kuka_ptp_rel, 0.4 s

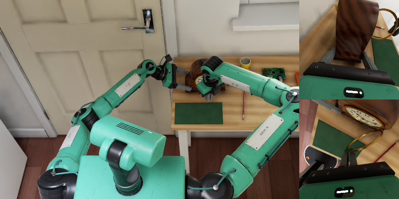R joints 102 45 -111 98 -83 72 13, 617 -244 84, 4 7 -100, 61 -79 -3, 5. L joints 65 2 -65 46 -70 53 -68, 748 -154 36, 5 -87 -50, -100 -5 0, 80. Torso joints 548. Camera -457 -212 1540, 59 12 -80, 6 -99 -11

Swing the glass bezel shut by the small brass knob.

R: PTP_REL {A1 -0.27, A2 -4.20, A3 0.13, A4 -2.23, A5 -1.11, A6 -0.45, A7 18.98}
R: GRIP(4.3)
L: PTP_REL {A1 0.00, A2 0.02, A3 -0.02, A4 0.06, A5 -0.02, A6 -0.03, A7 0.05}
L: GRIP(72.0)
